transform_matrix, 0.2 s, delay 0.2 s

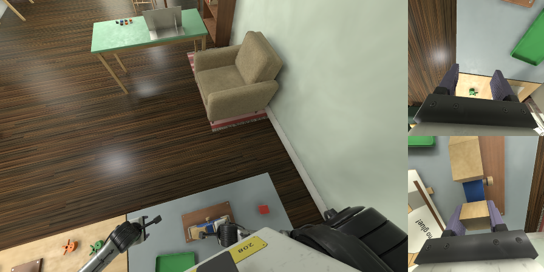R 46 -28 163, 3 20 -98, 99 -13 0, 43. L 206 296 229, 0 0 -100, -99 14 0, 64. Base. Camera 215 -23 1008, 38 -16 -91, -39 -92 0
right matrix: 0.131 0.991 0.026 0.046 0.971 -0.133 0.196 -0.028 0.198 0.000 -0.980 0.163; gripper: 0.043
left matrix: -0.139 -0.990 -0.004 0.206 -0.990 0.139 0.001 0.296 0.000 0.004 -1.000 0.229; gripper: 0.064
base: 0.000 0.000 0.000

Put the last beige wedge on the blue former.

right matrix: 0.128 0.991 0.025 0.046 0.972 -0.130 0.197 -0.028 0.199 -0.001 -0.980 0.158; gripper: 0.033
